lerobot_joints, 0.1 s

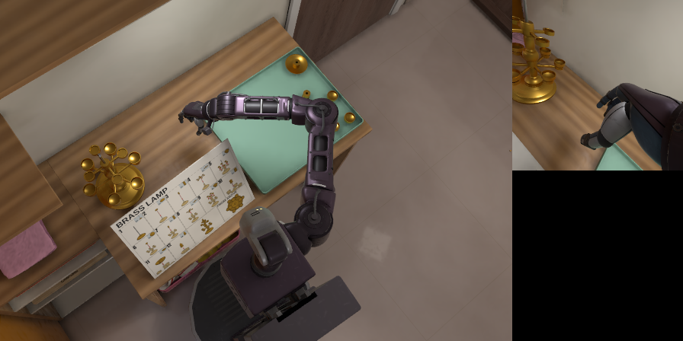R joints 82 46 -93 99 71 -43 45, 551 -83 208, -9 27 -96, 94 34 1, 35, tips 12 6 104, 12 72 105, 6 37 62, -9 33 55, -18 33 50. Torso joints 679. Base. Camera -34 166 1688, 23 -22 -95, -55 -83 6
{"j1.pos": 81.9, "j2.pos": 45.9, "j3.pos": -93.1, "j4.pos": 98.6, "j5.pos": 71.0, "j6.pos": -43.0, "j7.pos": 44.7, "grip.pos": 44, "thumb_x.pos": 12.2, "thumb_y.pos": 6.5, "thumb_z.pos": 104.3, "index_x.pos": 12.2, "index_y.pos": 72.0, "index_z.pos": 105.4, "middle_x.pos": 5.7, "middle_y.pos": 37.0, "middle_z.pos": 62.0, "ring_x.pos": -8.5, "ring_y.pos": 33.4, "ring_z.pos": 55.2, "little_x.pos": -17.8, "little_y.pos": 32.8, "little_z.pos": 49.8, "t1.pos": 678.5, "forward.pos": 0.0, "left.pos": 0.0, "turn_left.pos": 0.0}

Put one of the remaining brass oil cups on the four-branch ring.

{"j1.pos": 81.0, "j2.pos": 53.3, "j3.pos": -94.9, "j4.pos": 102.7, "j5.pos": 66.1, "j6.pos": -42.5, "j7.pos": 48.6, "grip.pos": 44, "thumb_x.pos": 12.3, "thumb_y.pos": 6.5, "thumb_z.pos": 104.3, "index_x.pos": 12.2, "index_y.pos": 72.2, "index_z.pos": 105.4, "middle_x.pos": 5.7, "middle_y.pos": 36.9, "middle_z.pos": 61.6, "ring_x.pos": -8.5, "ring_y.pos": 33.4, "ring_z.pos": 54.8, "little_x.pos": -17.6, "little_y.pos": 32.7, "little_z.pos": 49.9, "t1.pos": 679.6, "forward.pos": 0.1, "left.pos": -0.1, "turn_left.pos": 0.0}
